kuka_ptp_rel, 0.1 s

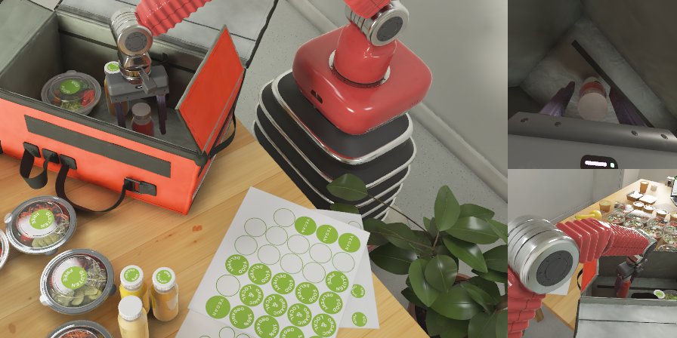R joints 99 39 81 9 60 -88, -48 -649 91, 13 -3 -99, -28 -96 -1, 80. Camera 774 -1042 1154, -44 41 -79, 58 81 10

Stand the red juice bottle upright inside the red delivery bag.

PTP_REL {A1 0.00, A2 -1.08, A3 -1.00, A4 -0.16, A5 2.05, A6 0.36}
